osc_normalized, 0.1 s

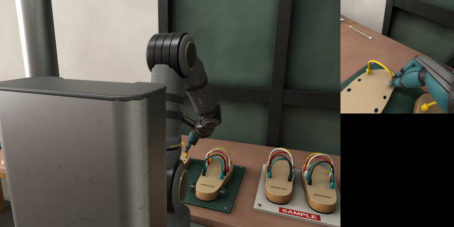R 475 89 75, -4 46 -89, 100 8 -1, 0, tips 13 35 106, 14 44 106, 5 38 53. Base. Camera -408 -228 454, 89 39 -26, 40 -92 -1

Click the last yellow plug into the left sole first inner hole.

[0.002, 0.006, -0.010, 0.000, 0.000, 0.000, 1.00, 0.000, 0.000, 0.000, 0.000, 0.000, 0.000, 0.000, 0.000, 0.000, 0.000, 0.000, 0.000]
